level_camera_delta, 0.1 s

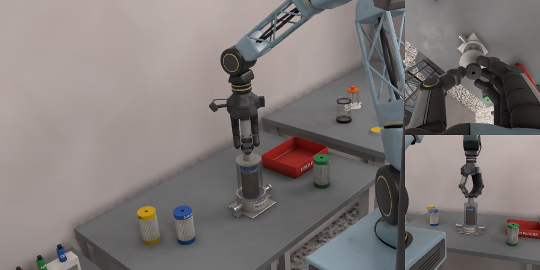R 57 735 1483, 1 100 -1, 2 1 100, 30, tips 0 -26 175, 30 16 175, 0 28 178, -30 16 175. Camera 966, -5 42 91, 99 11 0

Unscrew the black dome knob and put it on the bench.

R500501502499450501485t500517494i500498500m500484496r500498500
